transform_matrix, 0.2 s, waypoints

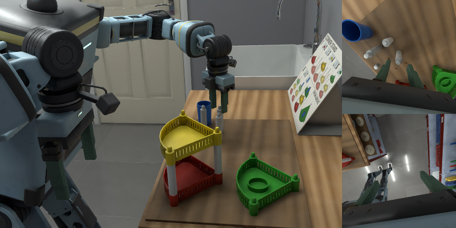R 268 -373 327, 0 0 -100, 0 -100 0, 110. L 454 331 140, 0 0 -100, 71 -71 0, 44. Base. Camera 551 -901 676, -19 89 -41, 98 18 -7
right matrix: 1.000 0.000 0.002 0.268 0.000 -1.000 0.001 -0.373 0.002 -0.001 -1.000 0.327; gripper: 0.110
left matrix: 0.708 0.706 0.000 0.454 0.706 -0.708 0.002 0.331 0.001 -0.001 -1.000 0.140; gripper: 0.044
base: 0.000 0.000 0.000

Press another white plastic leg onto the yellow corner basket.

left matrix: 0.708 0.706 0.000 0.454 0.706 -0.708 0.003 0.331 0.002 -0.002 -1.000 0.116
